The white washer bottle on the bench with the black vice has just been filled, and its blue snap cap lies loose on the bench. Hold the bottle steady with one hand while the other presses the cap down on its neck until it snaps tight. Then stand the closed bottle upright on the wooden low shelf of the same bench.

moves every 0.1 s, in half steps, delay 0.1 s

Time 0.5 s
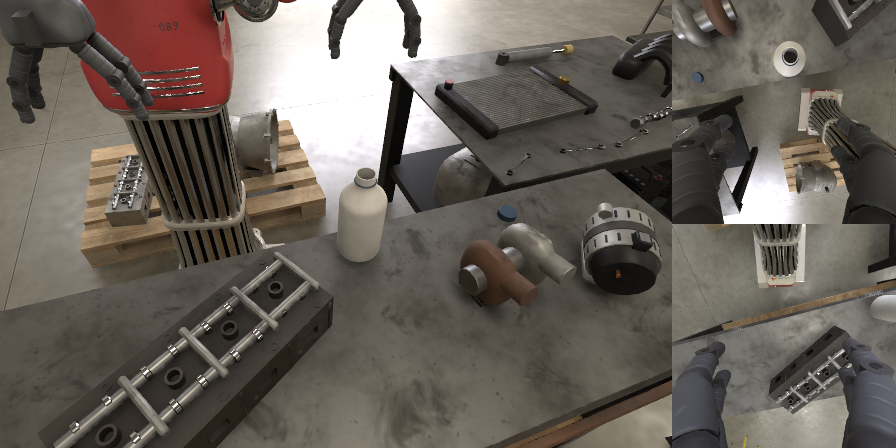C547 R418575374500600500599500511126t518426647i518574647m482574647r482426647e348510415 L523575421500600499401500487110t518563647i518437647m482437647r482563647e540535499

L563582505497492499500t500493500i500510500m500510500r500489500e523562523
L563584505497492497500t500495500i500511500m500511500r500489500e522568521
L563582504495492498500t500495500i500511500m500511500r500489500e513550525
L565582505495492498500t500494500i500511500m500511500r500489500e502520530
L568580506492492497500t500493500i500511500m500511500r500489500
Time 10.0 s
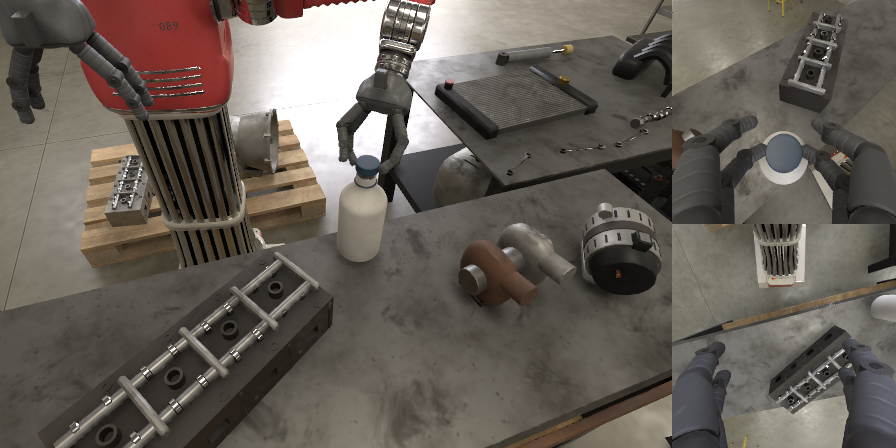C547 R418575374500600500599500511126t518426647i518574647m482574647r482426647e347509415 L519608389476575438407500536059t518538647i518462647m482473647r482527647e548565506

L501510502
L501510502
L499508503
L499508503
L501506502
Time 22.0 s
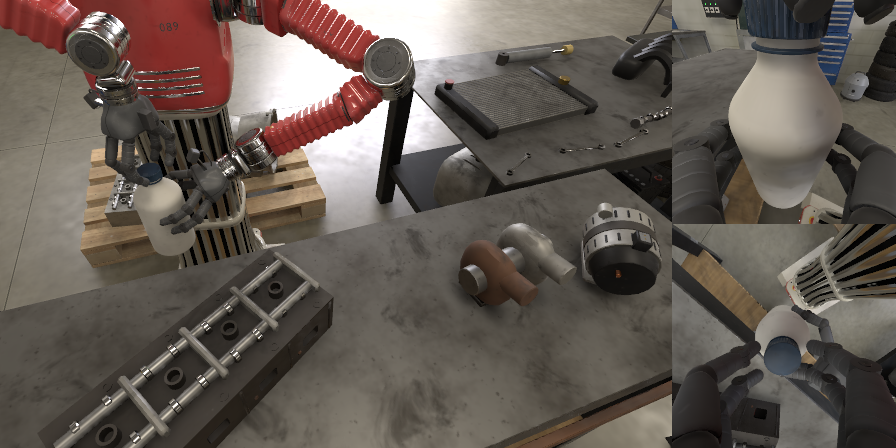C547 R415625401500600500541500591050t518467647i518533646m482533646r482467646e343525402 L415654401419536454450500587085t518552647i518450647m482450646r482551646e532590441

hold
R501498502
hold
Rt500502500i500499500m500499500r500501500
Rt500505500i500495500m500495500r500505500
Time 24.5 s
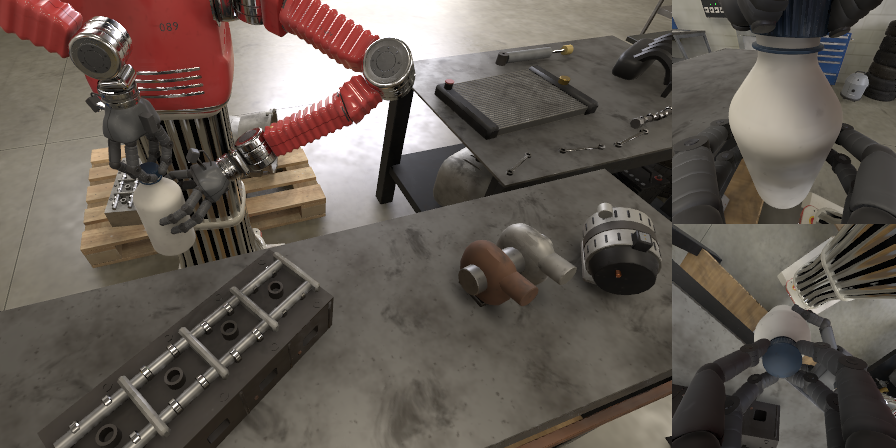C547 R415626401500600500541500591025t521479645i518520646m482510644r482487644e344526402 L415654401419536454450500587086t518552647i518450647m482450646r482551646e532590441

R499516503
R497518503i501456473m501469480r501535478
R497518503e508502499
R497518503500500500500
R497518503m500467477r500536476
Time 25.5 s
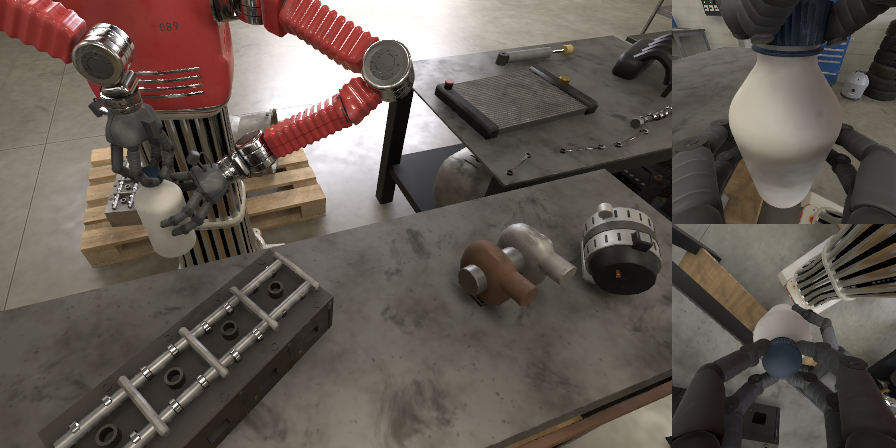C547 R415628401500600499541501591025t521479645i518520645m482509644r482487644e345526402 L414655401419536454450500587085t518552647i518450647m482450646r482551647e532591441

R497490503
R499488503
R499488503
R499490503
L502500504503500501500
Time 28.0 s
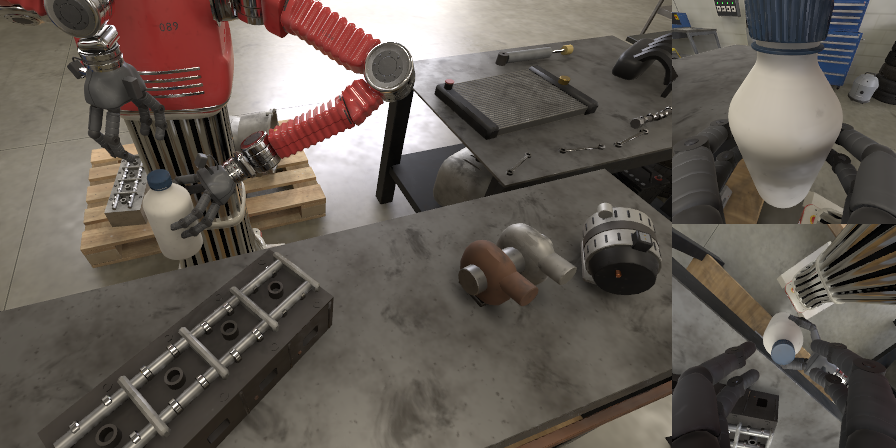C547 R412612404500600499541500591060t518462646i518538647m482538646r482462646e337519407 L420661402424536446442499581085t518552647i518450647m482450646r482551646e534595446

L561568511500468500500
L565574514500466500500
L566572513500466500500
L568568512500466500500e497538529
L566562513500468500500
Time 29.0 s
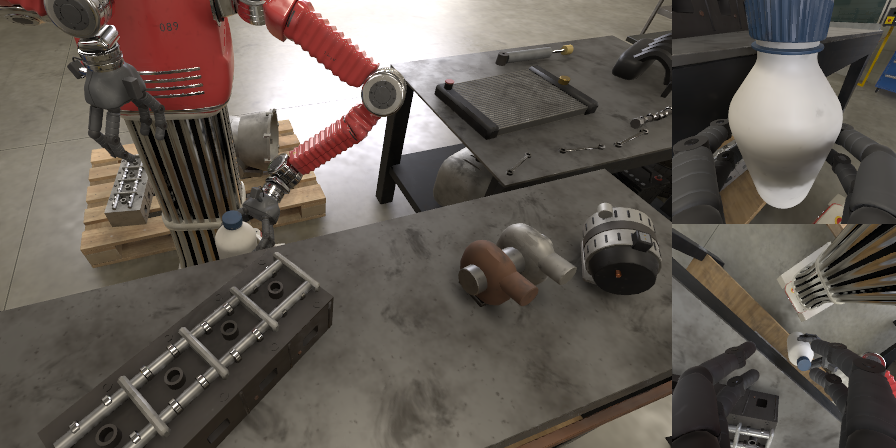C547 R412612404500600500541500591060t518462646i518538647m482538646r482462646e337519407 L450691405458536417411499545085t518552647i518450647m482450646r482551646e534613460

hold
hold
L499494503
hold
R499502503 L499500503e501508506
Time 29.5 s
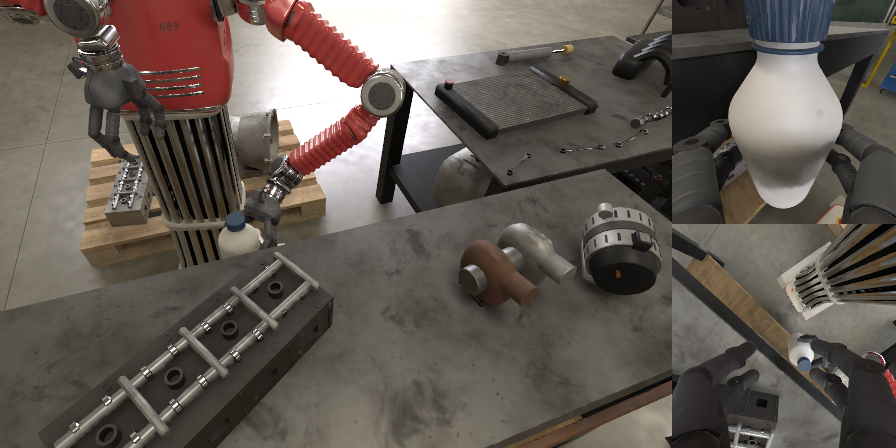C547 R412612404500600500541500591060t518462646i518538647m482538646r482462646e337519407 L450691405459537417410499544085t518552647i518450647m482450646r482551646e534613460

R499512503e498520494 L499510503e503520518
R501524502e496536491 L501522502e507534525
R501532502e494546492 L501530502e507544527
R500542500e496552491 L501540502e506552524
R499552503e497558488 L500548504e503558523
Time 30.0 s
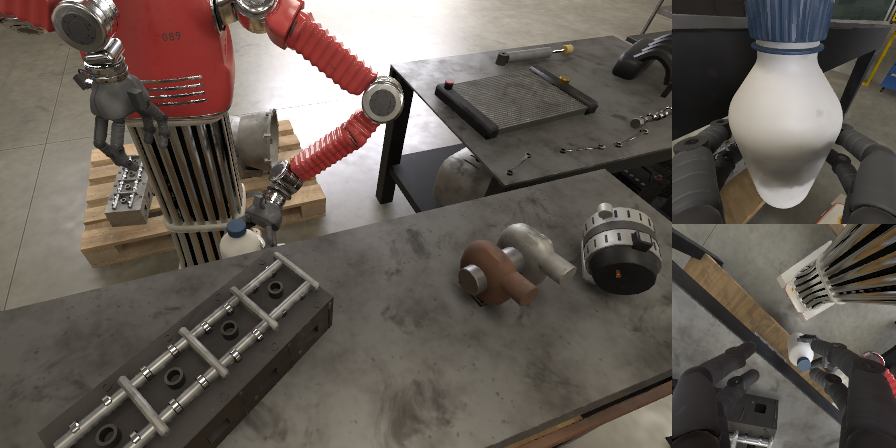C547 R412620404500600500541500591060t518462646i518538647m482538646r482462646e337528405 L450699405459537417410499544085t518552647i518450647m482450646r482551646e534623466

R499554503502500499500e499558487 L499550503e500558520
R499546503e498552490 L501544502e501552517
R500542500e499548492 L501540502e501548513
R501538502e499546492 L499536503e503544512
R501536502e499546492 L499534503e504542509
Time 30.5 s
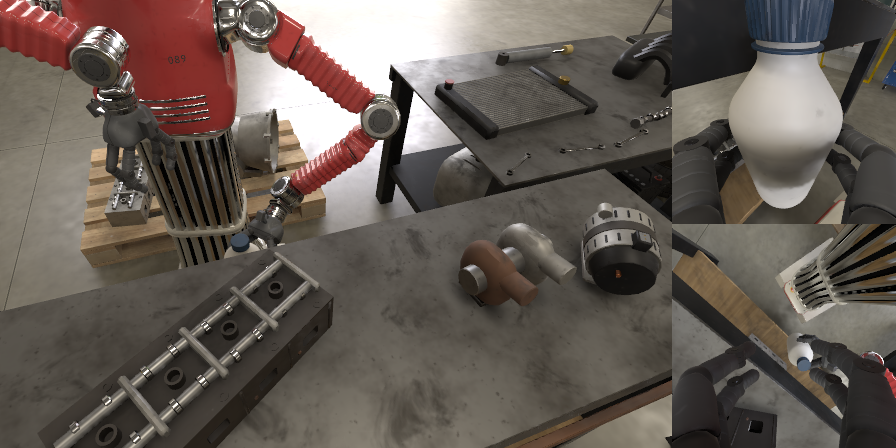C547 R412633404500600501541499591060t518462646i518538647m482538646r482462646e336542403 L450712406458537417410499544085t518552647i518450647m482450646r482551646e534637470

R499536503e497546493 L501534502500500500500e504544509
R498542501e498550490 L501540502e502548510
R498540501e498548490 L501538502e502546510
R499538503e499546492 L499534503e502544510
R501538502e499546492 L499534503e504544509
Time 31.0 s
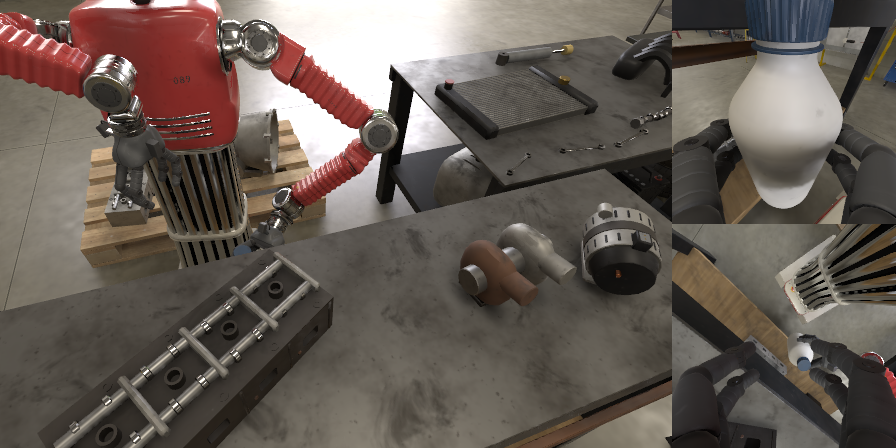C547 R412644404500600501541499591060t518462646i518538647m482538646r482462646e336554400 L450723405458537417410499544085t518552647i518450647m482450646r482551646e535649472

R501540502e500550489 L499538503e501546508
R501538502e498548490 L501536502e503544507
R499540503e498550490 L500536500e501546508
R499542503e499552487 L499540503e502548510
R499540503e499552487 L499538503e502548510
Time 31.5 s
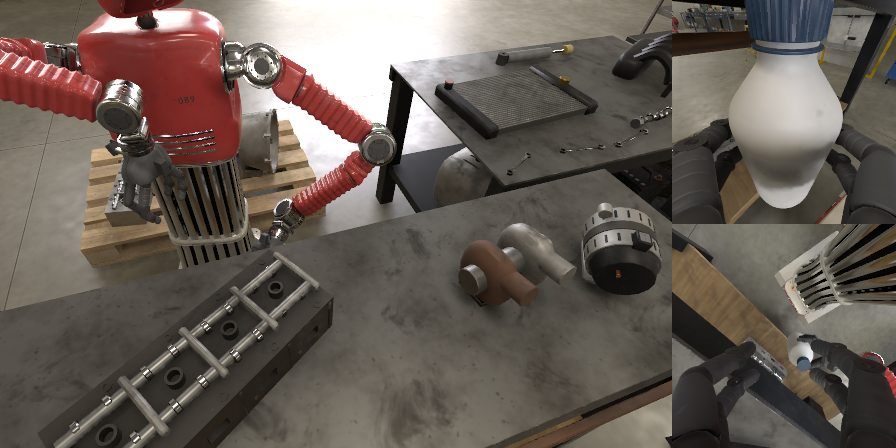C547 R412655404500600500541500591060t518462646i518538647m482538646r482462646e335567397 L450735406458537417410499544085t518552647i518450647m482450646r482551646e535661474

R498540501e499552487 L501538502e502546510
R498538501e497550488 L500534500e502544510
R499536503e498550486 L500532500i501553485m501554485r501446486e503544512
R501530502e496550486 L501528502e503542512
R501522502e497546488 L501520502e506536513
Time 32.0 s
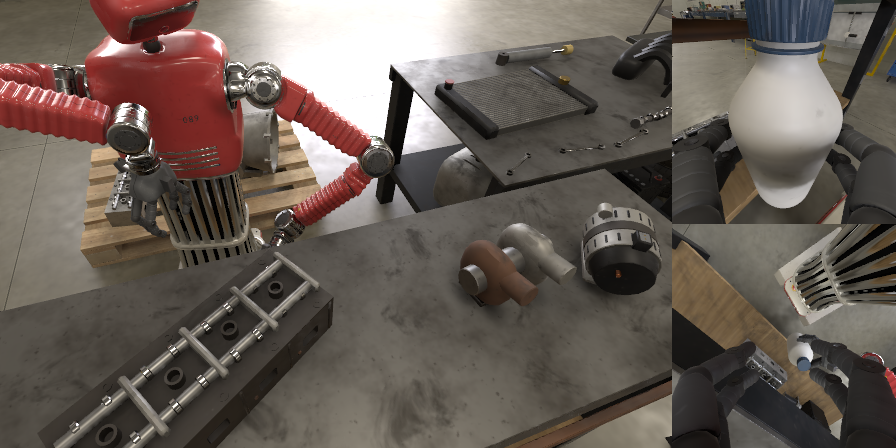C547 R412665404500600500541499591060t518462646i518538647m482538646r482462646e335580394 L450745405458537417410499544085t518552647i518450647m482450646r482551646e536673477

R499510503e496530491 L500508500e501524513
R499500503498500501500e498514494 Le498512512
hold
hold
hold
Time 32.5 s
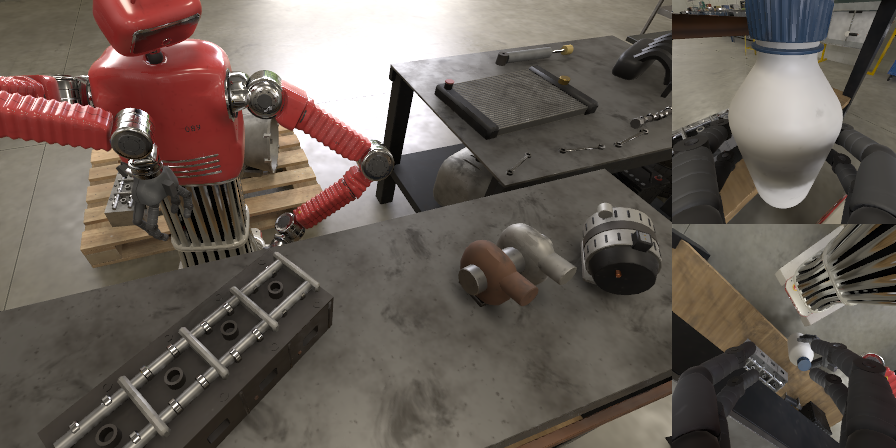C547 R412667404500600500541500591060t518462646i518538647m482538646r482462646e334584393 L450747405458537417410499544085t518552647i518450647m482450646r482551646e536676479

R499500503
L504500498500498500500
L512514493499492498500
L521532482497484499500
L531552471497474499500i501553485m501554485r501446486
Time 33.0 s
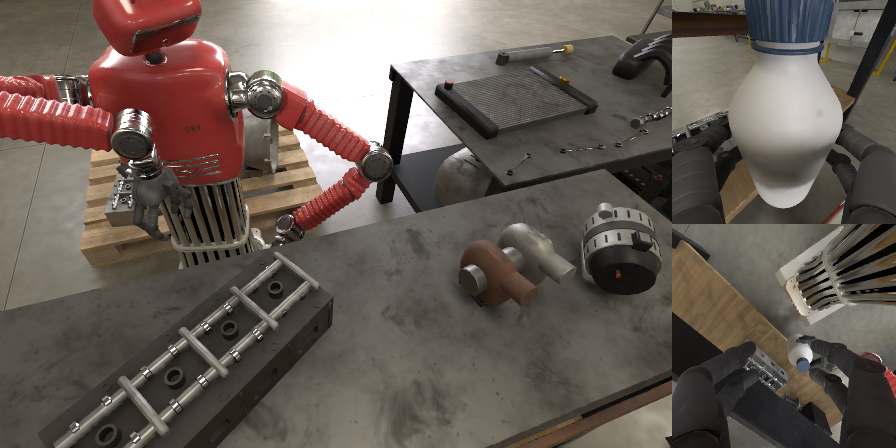C547 R412667404500600500541500591060t518462646i518538647m482538646r482462646e334584393 L452751403464537414408500539085t518552647i518450647m482450646r482551646e534679479

L543566462499468498500i501553485m501554485r501446486
L546570461500466500500i501553485m501554485r501446486
L546572461500464500500i501553485m501554485r501446486
L544574461500462500500i501553485m501554485r501446486
L543576464500464500500i501553485m501554485r501446486
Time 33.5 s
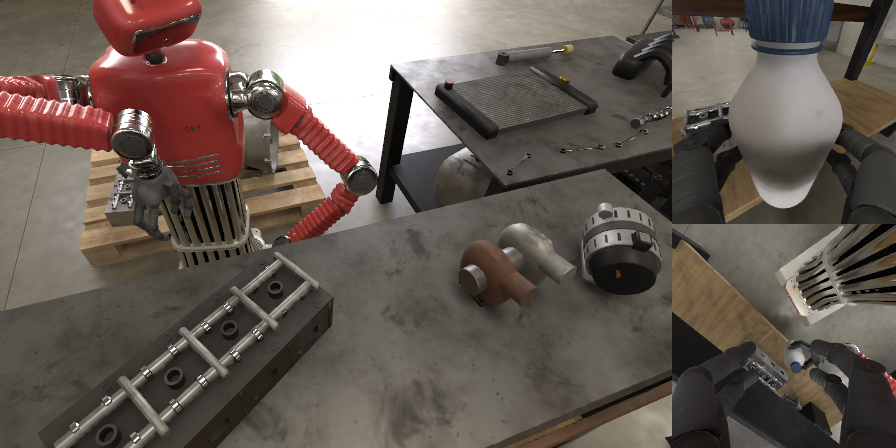C547 R412667404500600500541500591060t518462646i518538647m482538646r482462646e334584393 L465770392491536407400500509085t518552647i518450647m482450646r482551646e522693477

L541576465500464500500i501553485m501554485r501446486
L540576467500466500500i501553485m501554485r501446486
L538580466502466499500i501553485m501554485r501446486
L533574464502472499500i501553485m501554485r501446486
L526562458500480500500i501553485m501554485r501446486
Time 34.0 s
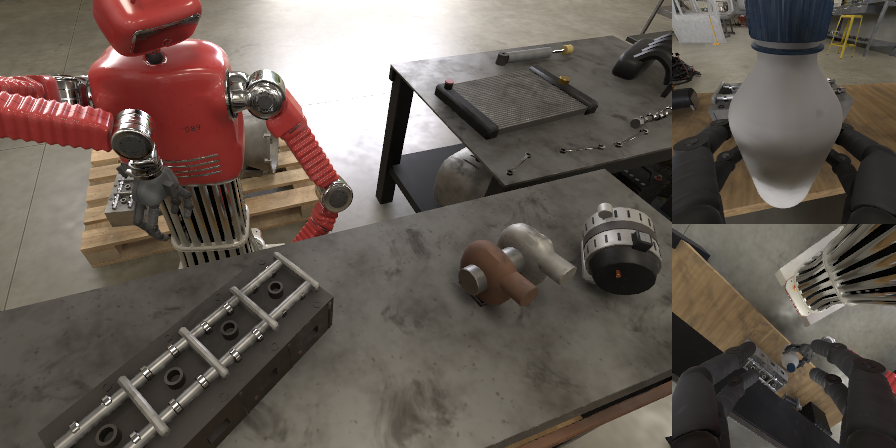C547 R412667404500600500541500591060t518462646i518538647m482538646r482462646e334584393 L476792383519536409402500480085t518552647i518450647m482450646r482551646e503706472

L522546456500490500500i501553485m501554485r501446486
L518532460500496500500i501553485m501554485r501446486
L514522466i501553485m501554485r501446486
L509514475i501553485m501554485r502446486
L506506484i502553485m501554485r502446486
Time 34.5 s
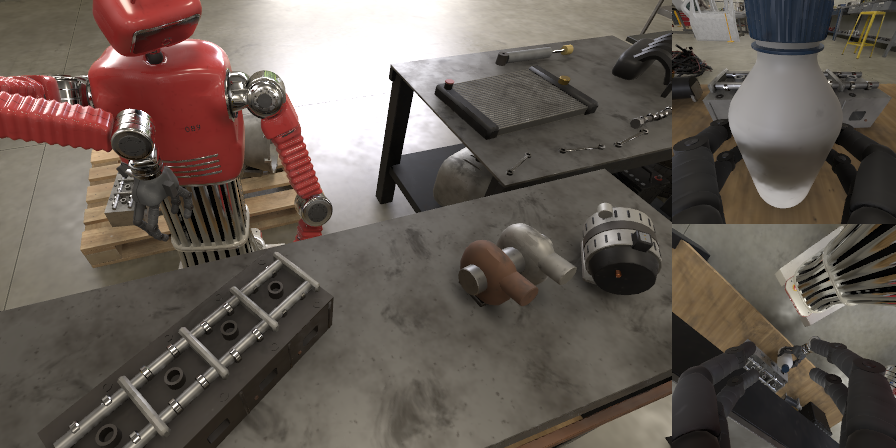C547 R412667404500600500541500591060t518462646i518538647m482538646r482462646e334584393 L480801373523536410403500475085t518552647i518450647m482450646r482551646e490710462

L502500495i502553485m502554485r502446486
Li502553485m502554485r502446486
Li502553485m502554485r502446486
Li502553485m502554485r502446486
L501496502i502553485m502554485r502446486
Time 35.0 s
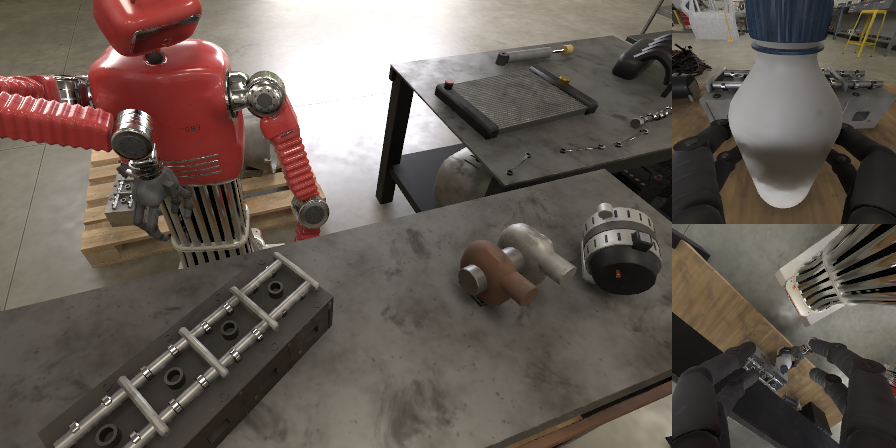C547 R412667404500600500541500591060t518462646i518538647m482538646r482462646e334584393 L481802372523536410403500475085t518552647i518450647m482450646r482551646e490710461

L498500501i502553485m502554485r502446486
L498504501i502553485m502554485r502446486
L498504501i502553485m502554485r502446486
L501504502i502553485m502554485r502446486
L501504502i502553485m502554485r502446486
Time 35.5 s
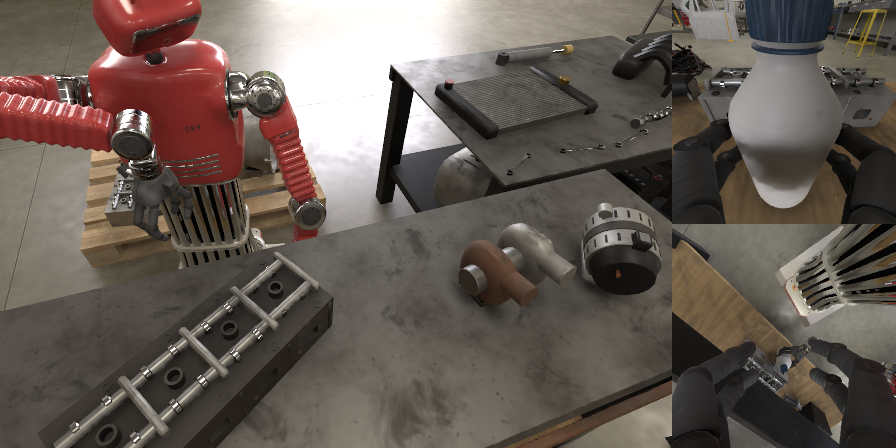C547 R412667404500600500541500591060t518462646i518538647m482538646r482462646e334584393 L481804372523536410403500475085t518552647i518450647m482450646r482551646e487711460

L501504502i502553485m502554485r502446486
L500502500i502553485m502554485r502446486
L498504501i502553485m502554485r502446486
L498504501i502553485m502554485r502446486
L501504502i502553485m502554485r502446486
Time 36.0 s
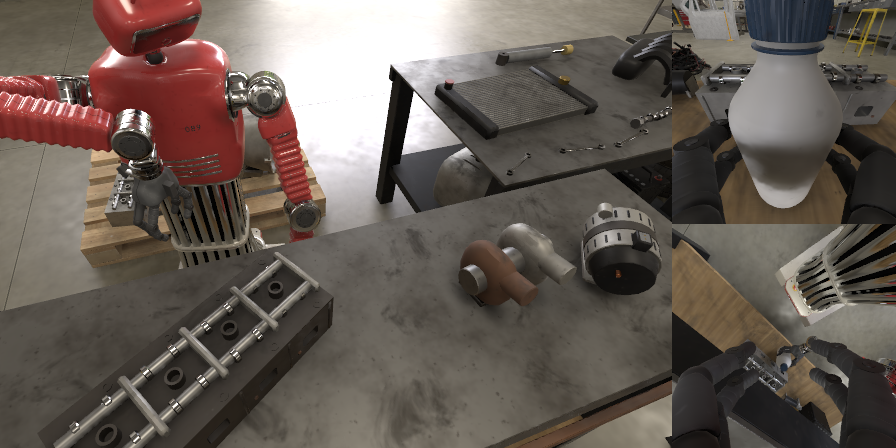C547 R412667404500600500541500591060t518462646i518538647m482538646r482462646e334584393 L481806372523536410403500475086t518552647i518450647m482450646r482551646e483711458

L499494503i502553485m502554485r502446486
L500494504i502553485m502554485r502446486
Li502553485m502554485r502446486
Li502553485m502554485r502446486
Li502553485m502554485r502446486
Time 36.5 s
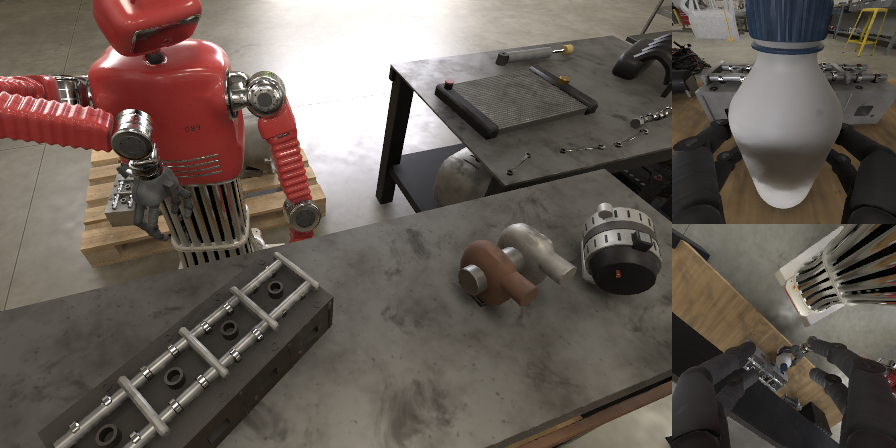C547 R412667404500600500541500591060t518462646i518538647m482538646r482462646e334584393 L481806372523536410403500475086t518552647i518450647m482450646r482551646e483711459

Li502553485m502554485r502446486
L500496500t499468496i502547489m502547489r502453490
L501498502t500487500i501521499m501521499r501479499
L501500502t501500500i500500501m500500501r500500501
Lt501500500i500499500m500499500r500501500
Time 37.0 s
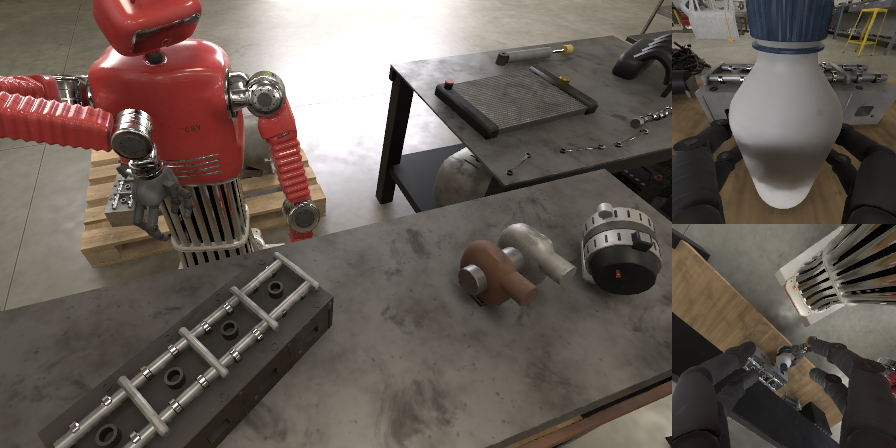C547 R412667404500600500541500591060t518462646i518538647m482538646r482462646e334584393 L481806371523536410403500475088t519554647i518449647m482450647r482552647e482711458

Lt499500500
Lt499500500i500500499m500499500r500499500
Lt500501500i500499500m500498500r500501500
L498496510t500505500i500494500m500494500r500505500
L494492518t500508500i500490500m500492500r500509500
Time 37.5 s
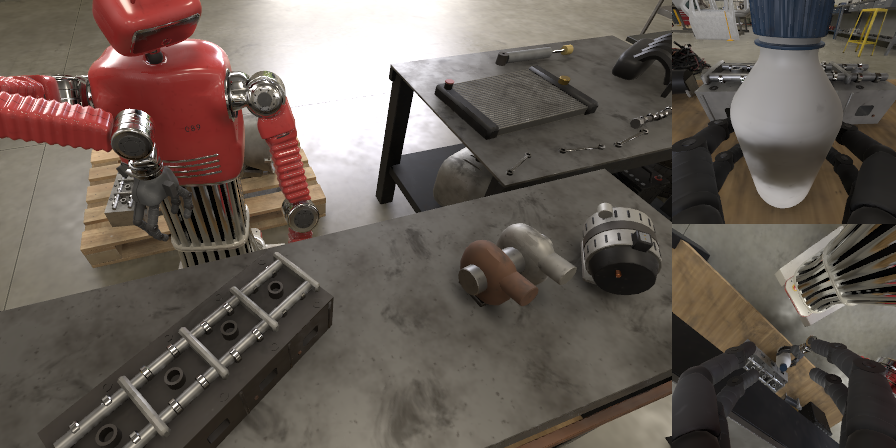C547 R412667404500600500541500591060t518462646i518538647m482538646r482462646e334584393 L481807372523536410403500475095t518557646i518446647m482446647r482555647e483712459

L493490529t500509500i500489500m500490500r500511500
L491490541t500508500i500489500m500490500r500511500
L487488551m500492500r500507500
L485484556r500503500
L486480558
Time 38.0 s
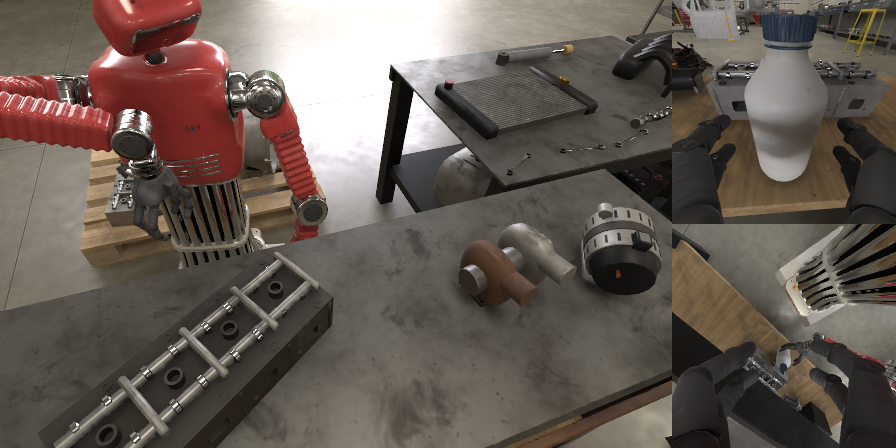C547 R412667404500600500541500591060t518462646i518538647m482538646r482462646e334584393 L478804383523536410403500475120t518568646i518432647m482432647r482569647e490711468

L486478558r500499500
L487478556499500498500
L486478549
L489480540
L494486527
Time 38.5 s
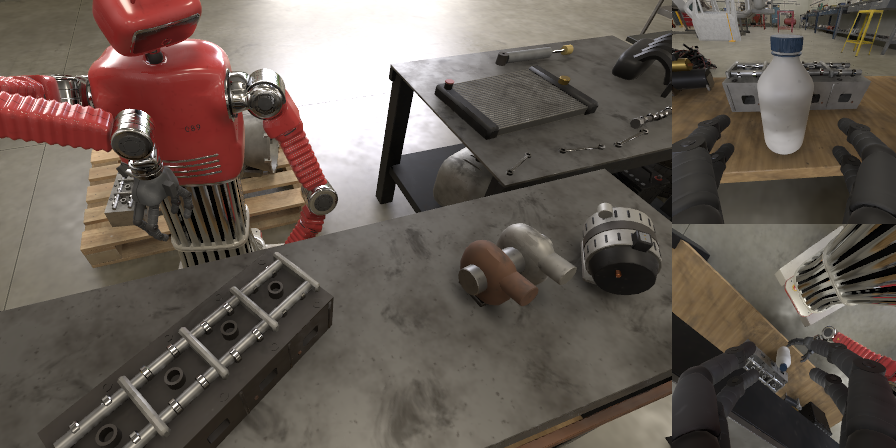C547 R412667404500600500541500591060t518462646i518538647m482538646r482462646e334584393 L474799397524536410403501475120t518568646i518432647m482432647r482568647e497710478

L497492514
hold
hold
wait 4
L499496498
hold
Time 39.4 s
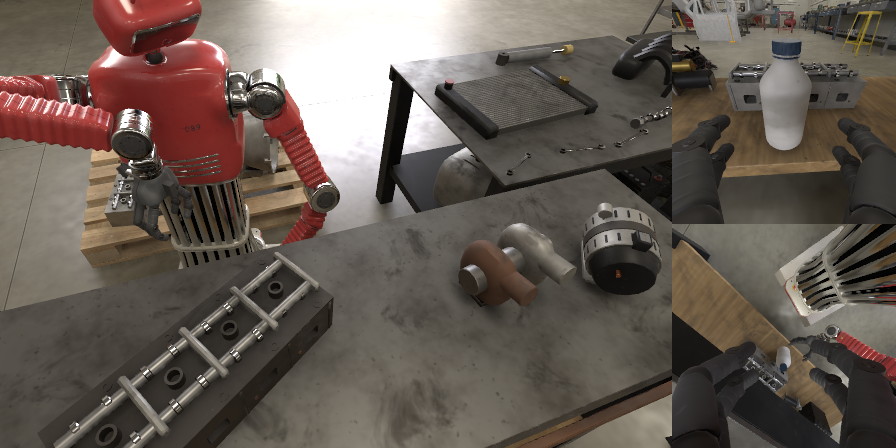C547 R412667404500600500541500591060t518462646i518538647m482538646r482462646e334584393 L474799398524536410403501475120t518568646i518432647m482432647r482568647e498710479

hold
hold
hold
hold
hold
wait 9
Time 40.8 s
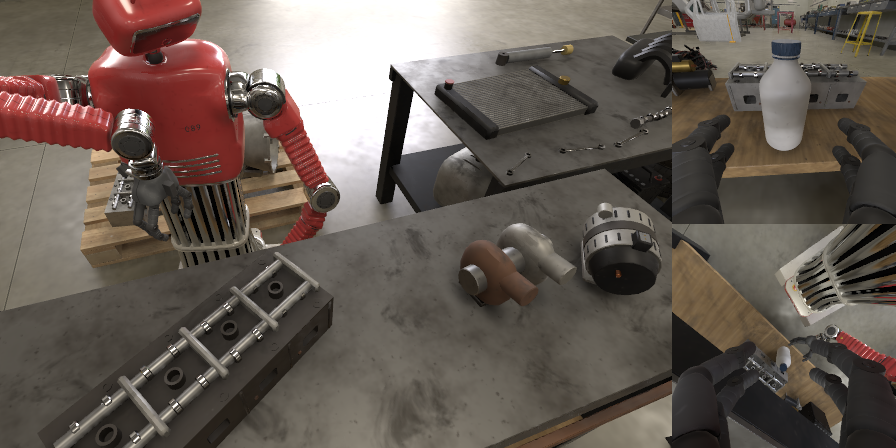C547 R412667404500600500541500591060t518462646i518538647m482538646r482462646e334584393 L474799398524536410403501475120t518568646i518432647m482432647r482568647e498710479

hold
hold
hold
hold
hold
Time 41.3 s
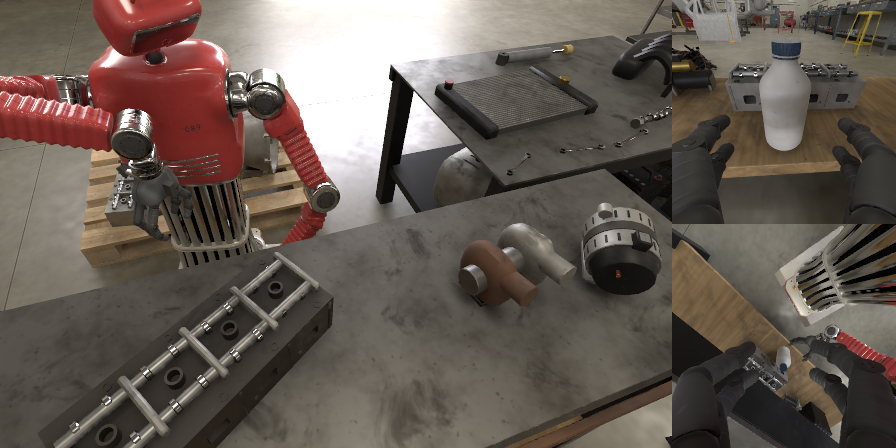C547 R412667404500600500541500591060t518462646i518538647m482538646r482462646e334584393 L474799398524536410403501475120t518568646i518432647m482432647r482568647e498710479

done
